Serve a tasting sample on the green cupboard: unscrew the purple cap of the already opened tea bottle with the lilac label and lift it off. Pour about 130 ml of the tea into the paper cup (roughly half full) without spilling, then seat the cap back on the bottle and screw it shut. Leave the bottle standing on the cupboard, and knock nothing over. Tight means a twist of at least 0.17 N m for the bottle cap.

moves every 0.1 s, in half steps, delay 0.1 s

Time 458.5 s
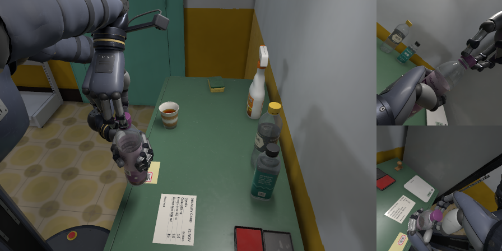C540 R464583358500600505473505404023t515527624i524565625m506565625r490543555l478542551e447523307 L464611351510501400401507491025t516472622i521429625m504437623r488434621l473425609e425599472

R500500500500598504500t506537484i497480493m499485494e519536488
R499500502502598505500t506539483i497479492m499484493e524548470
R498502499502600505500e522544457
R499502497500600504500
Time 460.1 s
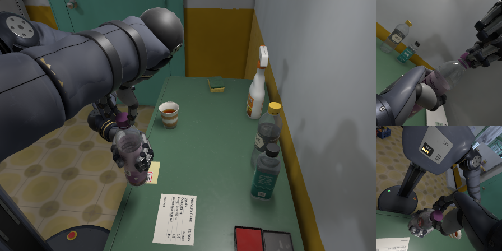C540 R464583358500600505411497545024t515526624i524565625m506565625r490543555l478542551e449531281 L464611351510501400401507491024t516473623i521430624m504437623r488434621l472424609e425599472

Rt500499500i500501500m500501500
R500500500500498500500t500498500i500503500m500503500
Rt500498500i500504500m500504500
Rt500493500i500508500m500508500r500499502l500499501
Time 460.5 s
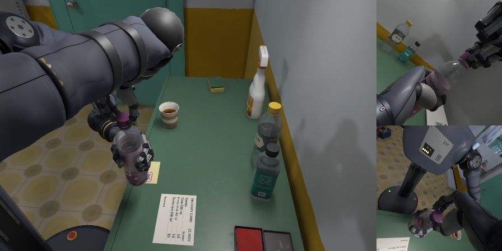C540 R464583358500600505410497544030t514523625i525568625m506568625r490543555l478542551e449531281 L464611351510501400401507490024t516473623i521430624m504437623r488434621l472424609e425599472

Rt501493500m500508500r500498506l501497503
R500500500499492497500t501496500i499505500r500499504l500499504
R500500500500456496500r501497504l501499503 Lt501477493l500503500
R497500501500418496500r500499505l501499505
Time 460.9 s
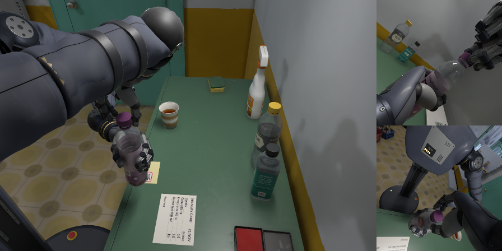C540 R464583358501600505405499531043t515517625i524575625m506576625r490541560l478540554e450531284 L464611351510501400401507491024t516473622i521430624m504437623r488434621l472424609e425599472

R499500502498402495500
R501498503498398495500r500501503l500500504
R500498500498398495500r500500502l500500502
R499498497498398495500t500501500e490476559
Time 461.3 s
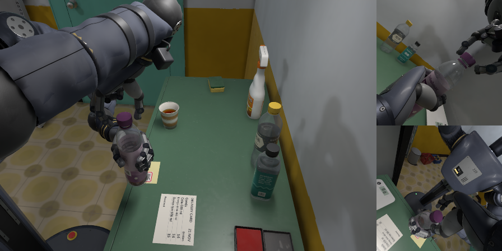C540 R464583358500600506410503457043t515517625i524575625m506576625r490541565l478539559e452533300 L464611351510501400401506491024t516472622i521430624m504437623r488434621l472424609e425599472

R499500497498398495500e477450549
R499500497498398495500e474448534
R498498499498398495500
R501498498498398495500
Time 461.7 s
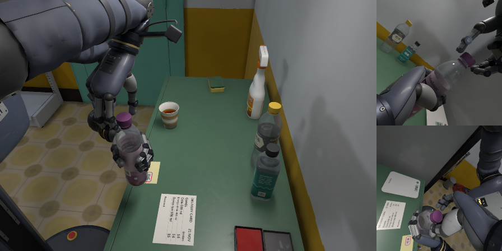C540 R464583358500600505466505406043t515518625i524575625m506576625r490540566l478539560e448524307 L464611351509501400401506491024t516472622i521430624m504437623r488434621l472424609e425599472

R501498498500400496500
R501500498500400496500e492478470
R499500497500398496500
R498498499500400496500e485470450
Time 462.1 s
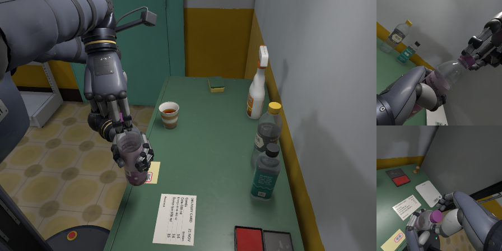C540 R464583357500600505541505409043t515518625i524575625m506576625r490540566l478539560e446520301 L464611351510501400401506491024t516472622i521430624m504437623r488434621l472424609e425599472

R500498500501400494500e472454445
R500498500501400494500t500503500i500497500m500497500
R498498499498400495500t500508499m500496499r500500499l500500499
R501500498500406496500t500503500m500497500r500500501l501500500e494516414
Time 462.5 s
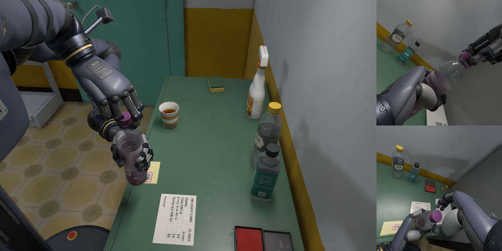C540 R464583358500600505593501463037t515521624i524573625m506574625r490540566l478539559e442516286 L464611351509501400401507491024t516472622i521430624m504437623r488434621l472424609e425599472

R501500498499440497500t500509500i500491500m500490500r500500501
Rt500510500i500489500m500489500 Lt500478494l501503500
R498500503500498500500t500511500i500489500m500489500
R500500504500500500500t501512496i499496498m500498498r500500498l500500499
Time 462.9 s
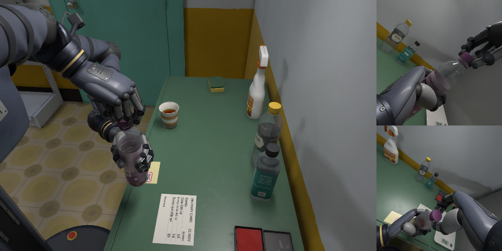C540 R464583357500600505599500489026t515525626i524566626m506565626r490540566l479539560e442517279 L464611351510501400401506491024t516472622i521430624m504437623r488434621l473424609e425599472

Rt503528489i498490495m500492494r500500497l500500498
R500500496502506501500t505540481i497483493m499486491r500500497l500500497
R502500497501544503500t504537483r500500497
R502498501500584504500t504537483i497479493m499482493r500500497l501501497
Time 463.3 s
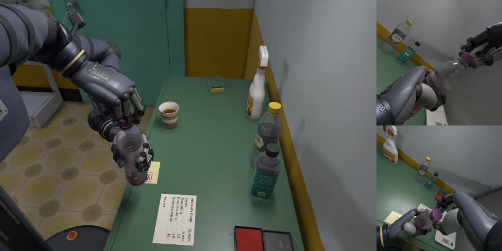C540 R464583357500600505597501476023t515529624i525568625m505566624r490540563l479539557e442516282 L464611350509502400401506491024t516472622i521430624m504437623r488434621l473424609e425599472

R500498504500602504500r500500497
R502500505500606504500t506536483r500500497l501501498
R502500501499606506500t507537483r500500497l500500498e518526570
R500500496499606506500
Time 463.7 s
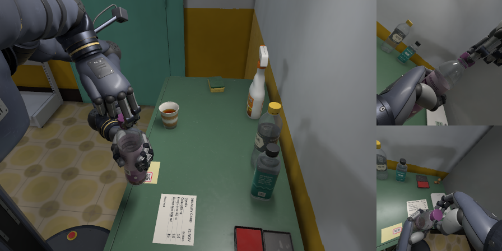C540 R464583358500600506553505415023t514529624i525567625m505566624r490540560l479540554e444517299 L464611351509501400401506491024t516472622i521429624m504437623r488434621l473425609e425599472

R500500496499606506500r500501498l500500498
R501498498500606504500
R500498500500606504500
R500500500500606504500i496479493r499501499l500501499
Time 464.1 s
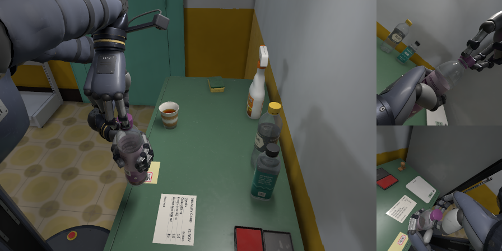C540 R465583358501600505477505403023t514529624i525567625m505566625r490541558l479540552e447522307 L464611351509502400401506491024t516472622i521430624m504437623r488434621l473424609e425599472

R501500498502606505500e519536490
R502500497502606505500e527550469
R502500497501608507500r500501499l500501499e523546456
R502500497502608505500e516536440
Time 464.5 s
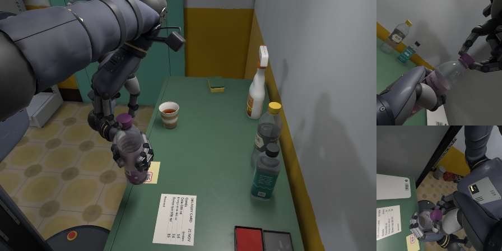C540 R465583358500600505414503449023t514529624i525567625m505566625r490542557l478541551e451531302 L464611351509502400401506491024t516472622i521430624m504437623r488434621l473424609e425599472

R499498497502606505500
R499498497502606505500
R499498497502606505500e491502410
R499498497500600504500
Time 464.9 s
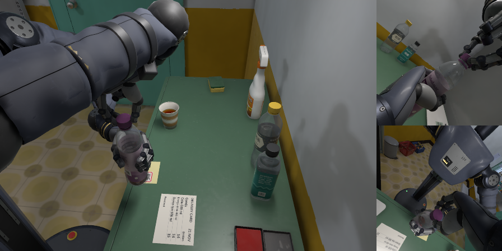C540 R465584358500600505403499525023t514529624i525567625m505566625r490542556l478542551e451533286 L464611351509502400401507491024t515472622i521430624m504437623r488434621l473424609e425599472

R499498497501564503500
hold
Rt508537483i496478492r500501499
hold
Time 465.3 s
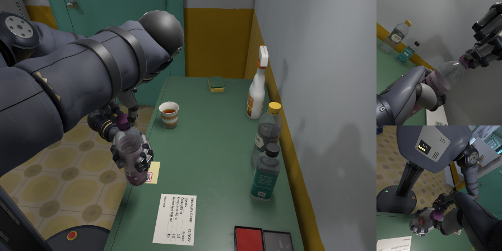C540 R465583357500600505414497551023t515528624i525567625m505566625r490542556l478542551e449533278 L464611351509502400401507491024t515472622i521430624m504437623r488434621l473424609e425599472

Rt505529489i497483495m501487495
Rt500511498i499494499m501496499r500499500
Rt498500500i500501500m500501500
Rt498499500i500502500m499502500
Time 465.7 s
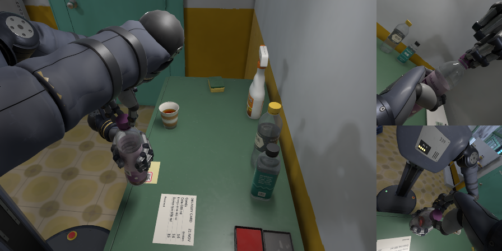C540 R465583357500600505414497551026t515526625i525568626m505566625r490542556l478542550e449533278 L464611351509502400401507491024t515472622i521430624m504437623r488434621l473424609e425599472

R500500500500498500500t499498499i500503500m499503500
Rt500497499i500503500m500504500 Li500513498l499503500
Rt500491500i500508500m501510500r500499504l501498502
R500500500500498500500i499506500m502510500l501498505
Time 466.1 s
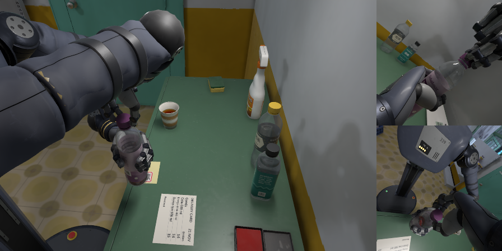C540 R465583357500600505414497550035t514522624i525573626m505573625r490542557l478541551e449533278 L464611351510502400401506491024t515472622i521429624m504437623r488434621l472424609e425599472

R499500502500490500500t500495500i499502500m501504500r500499507
R499500502499456497500m501499500
R499500502498418495500t501500500r500500504l500500503
R499500502499400493500r500500502l500500503
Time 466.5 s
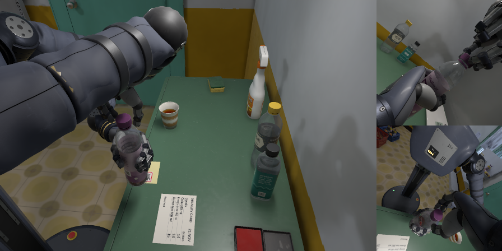C540 R465583357500600505402499520043t515518624i524575626m506576625r490541563l479540556e452534287 L464611351510501400401506491024t515472622i521429624m504437623r488434621l472424609e425599472

R499498502498396495500r500500502
R499498502498396495500r500500502l500500502
R497498501498396495500e486466566
R498500499498396495500e473436556
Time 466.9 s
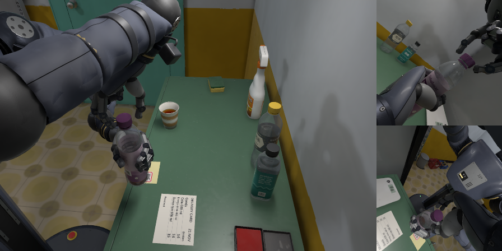C540 R465583358500600506417503445043t515518624i524575626m506576625r490541566l478540559e452532302 L464612351510501400401506491024t515472622i521429624m504437623r488434621l472424609e425599472

R498498499498396495500e472440537
R497498501498396495500
R498500499500396496500e488476500
R499500497500396496500 Lt502478493
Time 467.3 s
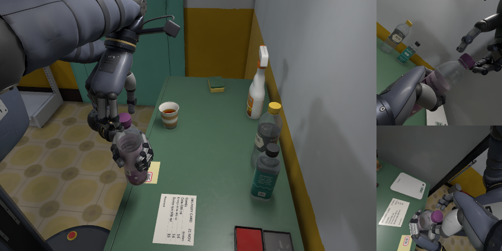C540 R465583358500600505481505402043t515518624i524575626m506576625r490541566l478540559e447523307 L464611351510501400401506491024t515472622i521429624m504437623r488434621l472424609e425599472

R499498497500398496500
R498498499500398496500
R497498501501398494500e484470452
R497500501501398494500e477462443
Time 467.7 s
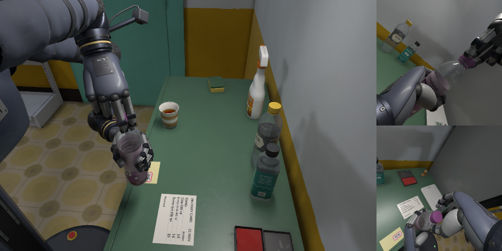C540 R465583358500600506556505417043t515518624i524575626m506576625r490541566l478540559e445518298 L464611351509501400401506491023t515471622i521429624m504437623r488434621l472424609e425599472

R498498499498396495500t500503500i500497500m500497500
R499498497498396495500t500508499i499495499m500496499r500500499
R499500497500404496500t500503500i500496500m500497500r500499500
R499500497499442497500t500509500i500490500m500491500
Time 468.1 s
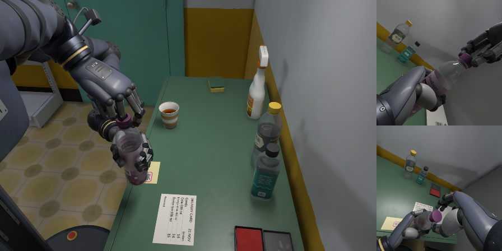C540 R464583358500600505598501480034t515523624i523571625m506573625r490540566l478540559e443518281 L464611351510501400401506491023t515471622i521429624m504437623r488434621l472424609e425599472

R501500498500480500500t500509500i500489500m500489500
R501500503500496500500t500507500i500492500m500489500
Rt501509498i499496498m500499499r500501499
R497500501500500500500t502525492i498490496m500494496r500500497l501500498
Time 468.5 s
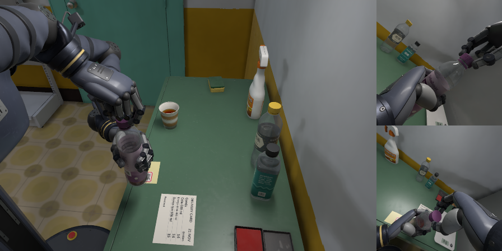C540 R465583358500600505599500490026t515524625i524566626m506565626r490540566l478540559e443519278 L464611351510501400401506491023t515471622i521429624m504437623r488434621l472424609e425599472

R499500497502506501500t503530489i498487495m499492495
R501500498501542503500t503527490m499490495r500500497l501500497
R500500500500582504500t504528490i497483495m499487495r500500497e501476579
R500500504500598504500t504529489i497482494m500486495r500500497l500500498
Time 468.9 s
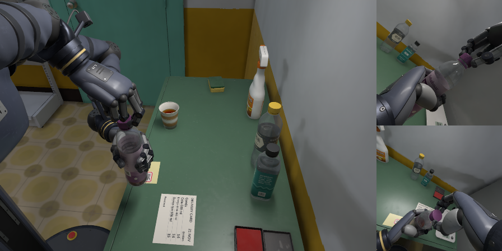C540 R464583357500600506592503460024t515527624i524567625m505566624r490540562l479540556e443517286 L464611350509502400401506491023t516471622i521429624m504437623r488434621l472424609e425599472

R500500504498602503500t505533487i497480493m500485494r500500497l500500498
R502500501499604506500t505537484i497479492m500484493r500500497l500501498
R502500497499604506500t506539482i496478492m500483492l500501498
R502500497500602504500r500501498l500501498
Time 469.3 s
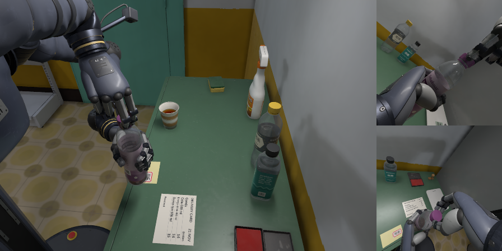C540 R465583358500600505538505408024t514527624i524566625m506565624r491540559l479540554e444518302 L464611351509501400401506491023t516471622i521429624m504437623r488434621l472424609e425599472

R500500500500596504500i497478492l500501498e516534532
R500500500498560503500
R500500500499522502500r499501499l500501499 Lt501480495l500504500
hold
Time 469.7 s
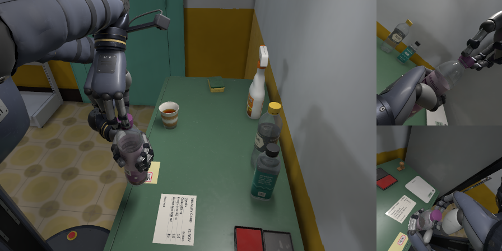C540 R465583358500600505493505400023t514527624i525566625m507566624r490541557l478542552e447522306 L464611351509501400401506491023t516471622i521429624m504437623r488434621l472425609e425599472

hold
R501500498500512500500t506532488i496481494m498485495r500501499l500500499
R501500498500526500500t506528490i496484495m498487496
R502500501499530502500t507532488i496482494m499486495r500501499
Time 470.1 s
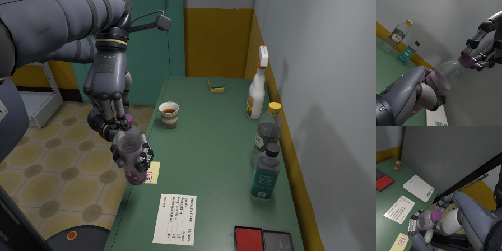C540 R465583358501600505483505402024t515527624i524566626m506566625r490542556l478542551e447522307 L464611351509502400401506491024t516472622i521429624m504437623r488434621l472425609e425599472

R500500500501530503500t507535485i497479492m500484493r500501499
R500500500502530501500t506539482i497477491m500483492
R501500498500530500500
R501500498499522502500
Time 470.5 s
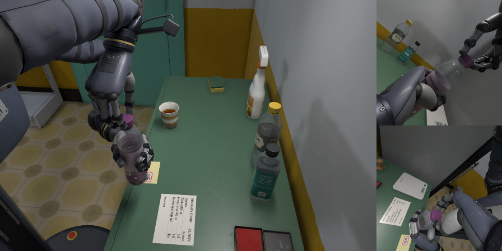C540 R465583358500600505461505408024t516527624i524566626m506565625r490543555l478542550e447524307 L464611351509501400401506491024t516472622i521429624m504437623r488434621l472425609e425599472

R500500500499514502500
R500500500500510500500
R500500500500510500500
R498500499500500500500 L498498499500500500500
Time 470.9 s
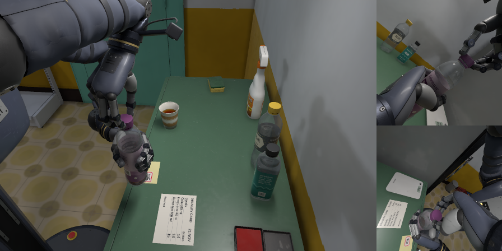C540 R465583358500600505453504412024t515527624i524566626m506565625r490543555l478542550e448525307 L464611351509501400401506491024t516472622i521429624m504437623r488434621l472425609e425599472

hold
Lt500478494l501503500
hold
hold
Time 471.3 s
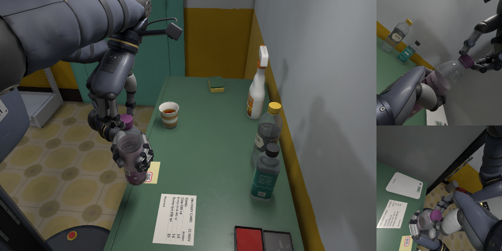C540 R465583358500600505455504411023t516527624i524566626m506565625r490543555l478542550e448525307 L464611351509501400401505491024t516472622i521429624m504437623r488434621l473425608e425599472

R500500500500516500500t506537483i496478492m499484493
R500500500500532500500t505530488i497482494m499488495r500501500
R500500500501538503500t505532488i497481494m499487495
R500500500501538503500t506536485i497479493m500485494e508514491
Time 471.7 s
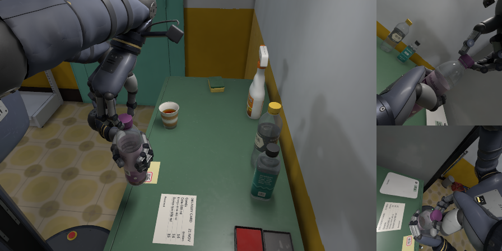C540 R465583358500600505439504421024t515527624i524566626m506566625r490543556l478542550e448525307 L464611351509501400401505491024t516472622i521429624m504437623r488434621l473425608e425599472

R500500500500524500500t507539482i496478491m500482492
R498500499500508500500
R498500499t510539482
hold
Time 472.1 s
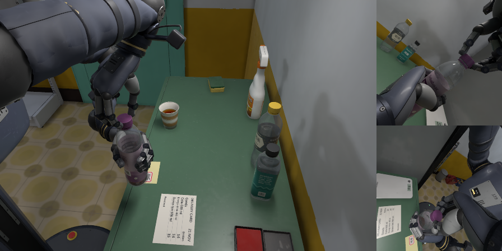C540 R465583358500600504431503428024t513527624i523566625m507566625r490543556l478542550e449527306 L464611351509501400401506491024t515472622i521429624m504437623r488434621l473425608e425599472

R500500500500504500500 L500500500
R500500500500518500500e508516491
R500500500501532503500
R500500500501538503500e510520483
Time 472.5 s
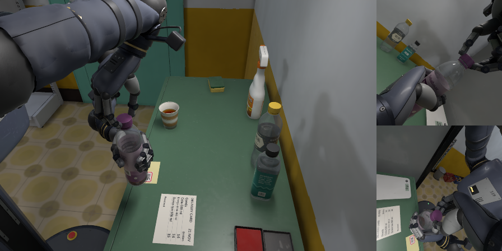C540 R465583358500600505423503437024t512527624i523566625m507566625r490543556l478542550e450529304 L464611351509501400401506491024t515472622i521429624m504437623r488434621l473425608e425599472

R498500499500536500500e512526479
R498498499500524500500t513539482i497478492
Lt502478494l500503501
hold
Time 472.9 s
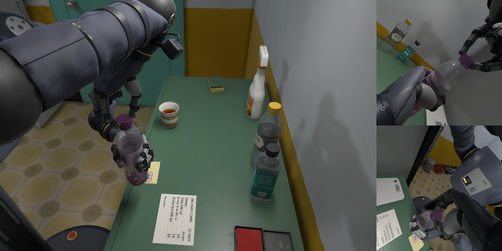C540 R465583358500600504413502451023t510527624i524565625m507566625r490543556l478542550e452533302 L464611351508501400401506492024t516472622i521429624m504437623r488434621l473424609e425599472

hold
Rt515539482 Ll500503500
R500500500500504500500
R500500500500512500500t516539481m498481491
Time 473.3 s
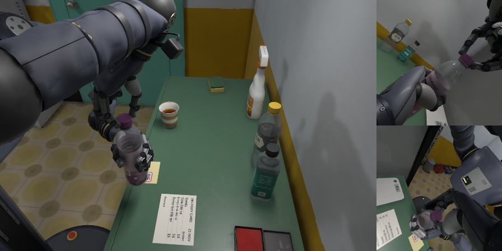C540 R465583358500600504413502451023t511527624i524565625m507566625r490543556l478542550e452532302 L464611351508501400401506492024t516472622i521429624m504437623r488434621l473424609e425599472

R497500501501524503500
R497500501501528503500
R499500502499528502500
R499498502499518502500
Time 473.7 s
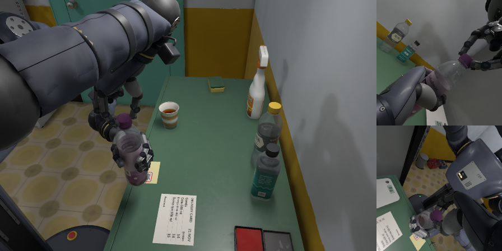C540 R464583358500600504406502465023t513528624i524566626m504566625r490543556l478542550e452533300 L464611351508501400401506492024t516472622i521429624m504437623r488434621l473424609e425599472

hold
Rt514539482i496477491m501482492
hold
R498500499500504500500
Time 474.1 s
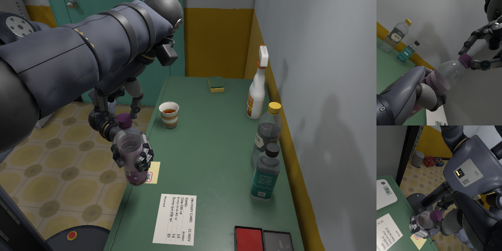C540 R464583358500600504405501469023t513527624i524566626m505566625r490543556l478542550e452533299 L464611351508501400401506492024t516472622i521429624m504437623r488434621l473424609e425599472

R498500499500514500500
R498498499502524501500
R499498502502530501500
R499500502501530503500t517539481
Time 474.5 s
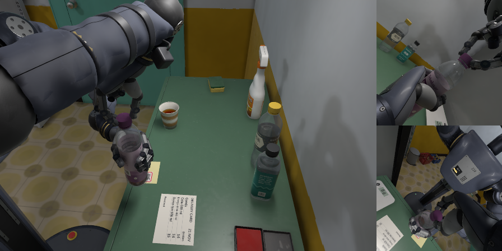C540 R464583358500600505402501480023t511528624i524565625m506566625r490543556l478542550e452533297 L464611351508501400400506492024t516472622i521429624m504437623r488434621l473423609e425599472

R500500500499520502500
hold
Rt520539481m499480491
hold
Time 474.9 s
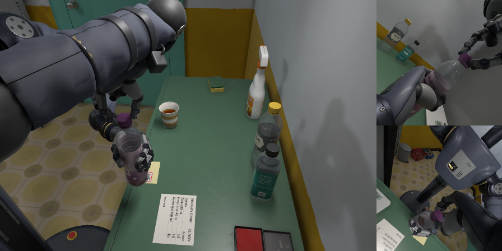C540 R464583358500600504401500490023t510528623i524565625m505567625r490543556l478542550e452533295 L464611351508501400400506492024t516472622i521430624m504437623r488434621l473424609e425599472

Rt515530489i497483494m500485494
R498498499500498500500t506511498i499494499m501495499
R500498500500494500500t500499500i500501500m501501500
R499500502500494500500t501498500i500503500m500502500
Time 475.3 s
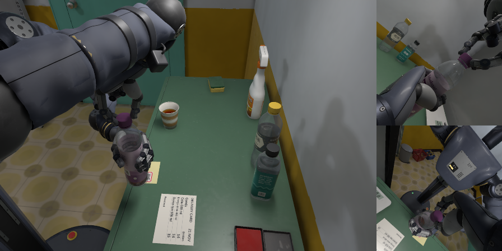C540 R464583358500600504401501486025t508526624i524565626m505568626r490543556l478542550e452533296 L464611351508501400400506492024t516472622i521430624m504437623r488434621l473424609e425599472

R499500502500492500500t502497500i500504500m500503500
R498500499500492500500t502497500i500504500m500504500
R498498499501492498500t504489500i499512500m500511500r500498504l501498504
R498488499501494498500t504483500i500518499m501518499l500499503
